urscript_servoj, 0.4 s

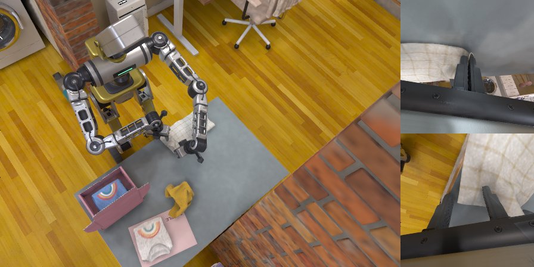R joints 57 14 -75 105 54 -96 128, 375 28 18, 12 12 -99, 70 69 17, 50. L joints 73 13 -79 51 103 -95 -140, 486 49 34, -42 -30 -86, 12 -95 28, 2. Torso joints 430. Base. Camera 971 -295 1546, -30 30 -90, 57 82 8
servoj([0.9935, 0.2441, -1.3024, 1.8317, 0.9447, -1.6685, 2.2264]) # right
rq_move(138) # right
servoj([1.2810, 0.2223, -1.3772, 0.8832, 1.7903, -1.6542, -2.4367]) # left
rq_move(250) # left
set_torso([0.430])
set_base([0.000, 0.000, 0.0000])

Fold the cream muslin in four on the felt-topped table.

servoj([0.9951, 0.2328, -1.3037, 1.8136, 0.9426, -1.6640, 2.2212]) # right
rq_move(166) # right
rq_move(246) # left
